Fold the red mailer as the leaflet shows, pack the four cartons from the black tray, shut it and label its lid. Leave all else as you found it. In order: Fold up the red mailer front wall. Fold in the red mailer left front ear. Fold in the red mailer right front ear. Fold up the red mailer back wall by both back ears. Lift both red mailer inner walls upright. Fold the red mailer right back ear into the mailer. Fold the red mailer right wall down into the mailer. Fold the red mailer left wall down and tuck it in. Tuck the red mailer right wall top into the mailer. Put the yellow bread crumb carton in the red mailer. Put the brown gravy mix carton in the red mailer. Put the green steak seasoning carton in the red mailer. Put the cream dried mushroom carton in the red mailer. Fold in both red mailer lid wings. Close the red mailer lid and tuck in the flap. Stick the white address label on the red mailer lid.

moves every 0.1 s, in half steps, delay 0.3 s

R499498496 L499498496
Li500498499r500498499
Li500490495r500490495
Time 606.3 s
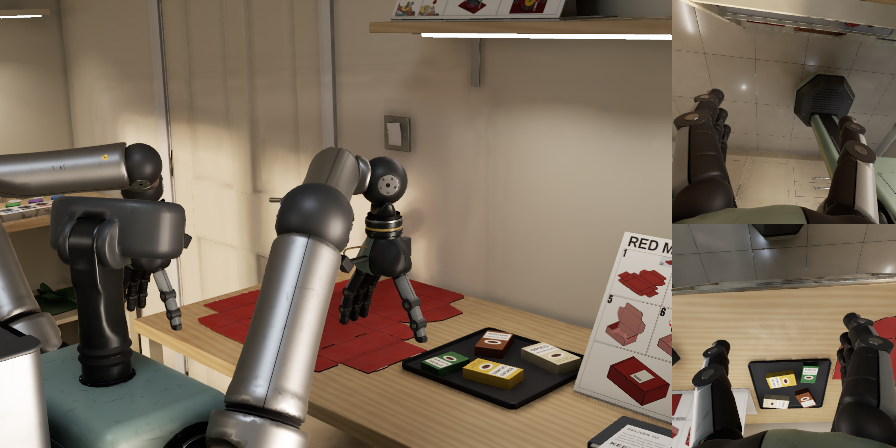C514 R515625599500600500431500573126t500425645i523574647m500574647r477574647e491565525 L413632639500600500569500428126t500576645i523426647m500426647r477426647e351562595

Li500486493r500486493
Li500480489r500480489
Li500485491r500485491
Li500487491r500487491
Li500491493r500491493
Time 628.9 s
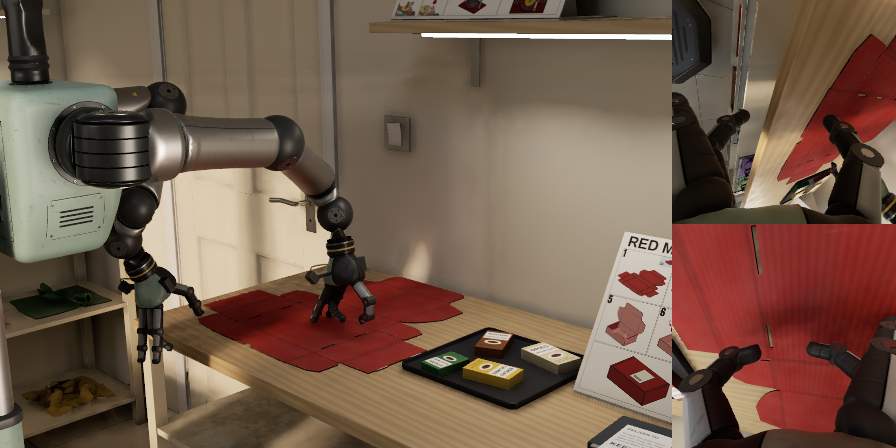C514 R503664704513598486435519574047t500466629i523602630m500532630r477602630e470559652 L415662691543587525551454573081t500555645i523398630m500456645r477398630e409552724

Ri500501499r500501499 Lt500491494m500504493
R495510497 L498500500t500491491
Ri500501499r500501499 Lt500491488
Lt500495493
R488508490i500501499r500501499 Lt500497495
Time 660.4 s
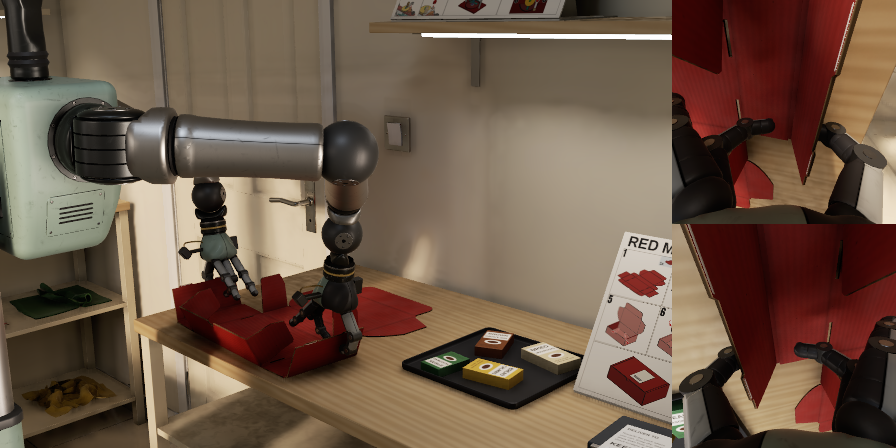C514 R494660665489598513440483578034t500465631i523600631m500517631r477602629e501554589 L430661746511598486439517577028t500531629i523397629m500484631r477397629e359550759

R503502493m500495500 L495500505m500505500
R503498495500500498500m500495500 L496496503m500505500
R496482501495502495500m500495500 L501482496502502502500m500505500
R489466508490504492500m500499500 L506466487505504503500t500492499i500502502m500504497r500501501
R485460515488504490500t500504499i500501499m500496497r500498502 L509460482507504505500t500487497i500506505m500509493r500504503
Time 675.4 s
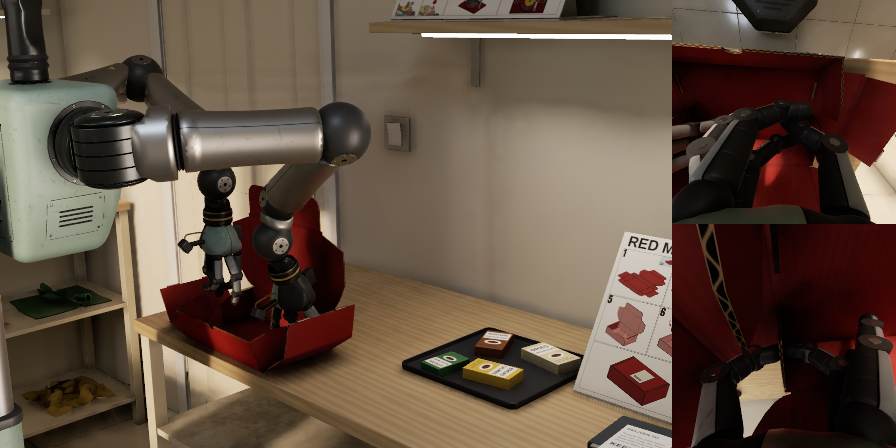C514 R482659676525593527433496574000t500489628i523587641m500504631r477583643e499549606 L436641699497600504434495575037t500504642i523519627m500449646r477514636e392534741

Rm500471468 L484494521502500502500i500502494r500503494
L483498526502500502500i500502494r500503494
L485500525503500504500i500501494r500502494
L485502525503500504500i500501494r500502494
L485502525504500501500i500501494r500502494
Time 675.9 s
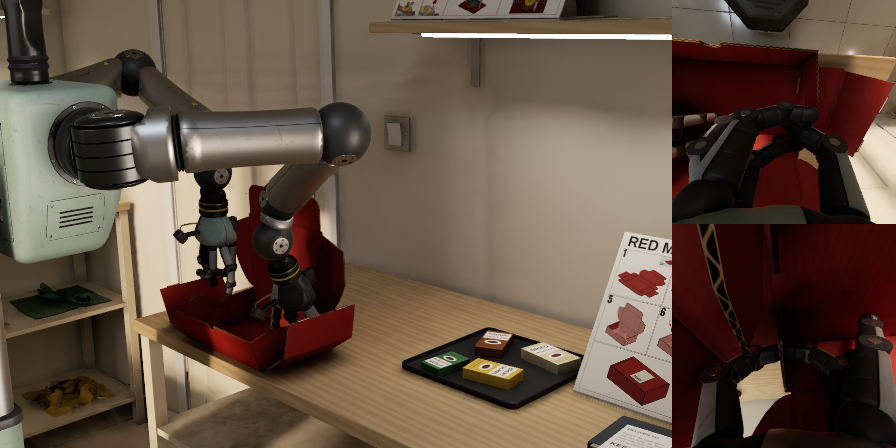C514 R482659676525593527433496574000t500489628i523587641m500504631r477583643e499549606 L432638706495600506434492575037t500504642i523522617m500449646r477519626e388532743

L483502526504500501500i500500494r500502494
L482500524503500504500i500500494r500501494
L484500523503500504500i500500494r500501494
L484502523i500500494r500501494
L482502524502500502500i500499494r500501494
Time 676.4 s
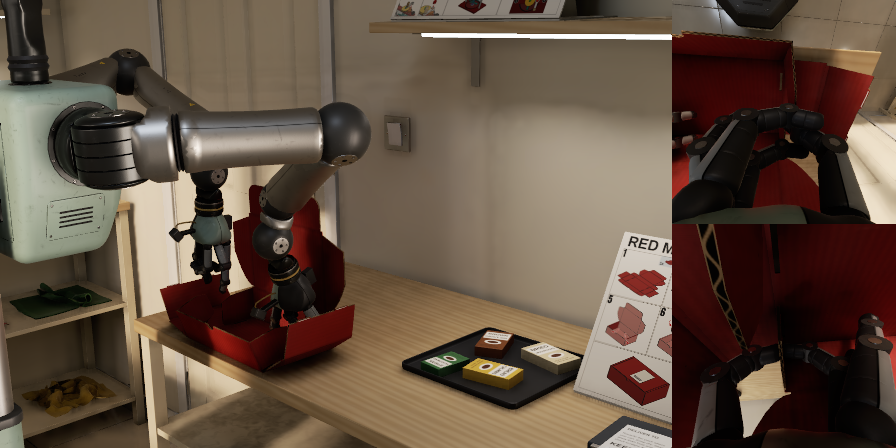C514 R482659676525593527433496574000t500489628i523587641m500504631r477583643e499549606 L428639713492599509434488574037t500504642i523523607m500449646r477522617e384532746

Rt500515494m500471467 L483502526503500504500t500497496i500499494r500500494
L485500525503500504500t500497496i500499495r500500494e493494503
L489500516r500500494
Lt500498496r500500494
Lt500497496r500500494
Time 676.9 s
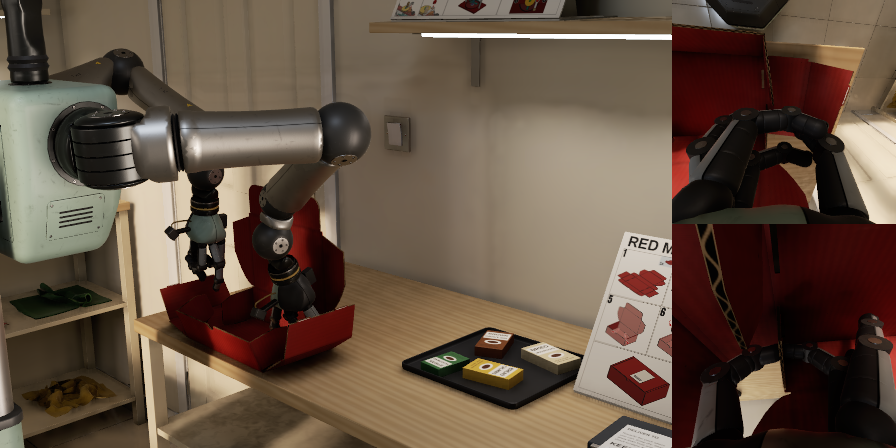C514 R482659676525593527433496574000t500489628i523587641m500504631r477583643e499549606 L424640719489599511435485574034t500501638i523522598m500449646r477523607e381531748

Lr500499494
Lr500499495
hold
L500510498
L499538496
